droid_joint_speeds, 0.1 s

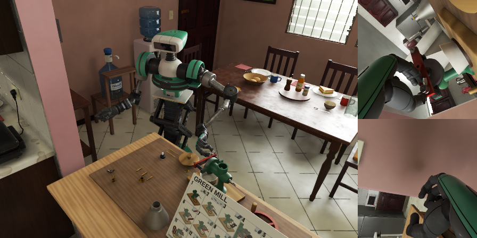R joints 17 13 -19 111 -42 -55 162, 621 -211 181, 97 24 11, 26 -89 -36, 19, tips 17 23 106, 17 70 107, 6 44 74, -10 40 66, -22 39 59. L joints 64 72 -84 94 -36 -52 36, 619 511 145, 51 86 0, -86 51 -6, 21, tips 15 -29 125, 23 -65 126, 6 -66 125, -10 -40 66, -22 -39 60. Torso joints 250. Base. Camera 1707 750 1026, -79 -32 -52, -39 92 4

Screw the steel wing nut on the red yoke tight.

[0.00, 0.00, 0.00, 0.00, 0.00, 0.00, 0.00, 0.81, 0.000, 0.000, 0.000, 0.000, 0.000, 0.000, 0.000, 0.000, 0.000, 0.000, 0.000, 0.000, 0.000, 0.000, 0.000, 0.21, 0.02, -0.03, 0.06, 0.80, 0.22, -1.16, 0.77, 0.000, 0.000, 0.000, 0.000, 0.000, 0.000, 0.000, 0.000, 0.000, 0.000, 0.000, 0.000, 0.000, 0.000, 0.000, 0.000, 0.000, 0.000, 0.00]
